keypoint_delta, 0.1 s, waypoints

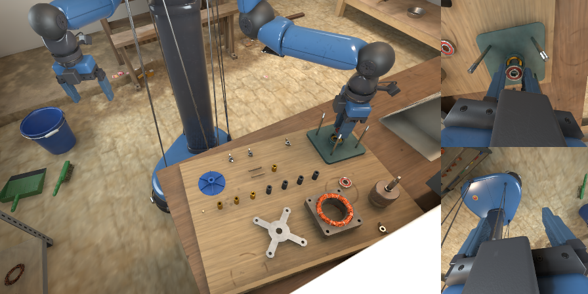R -415 477 586, 0 100 0, -100 0 -3, 94. L 314 557 484, 0 100 0, 8 0 100, 31. Base. Camera 635, -5 79 62, 100 6 0

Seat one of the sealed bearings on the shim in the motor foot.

R500500500500500500500499501 L499525500499500495500500507 B500500500
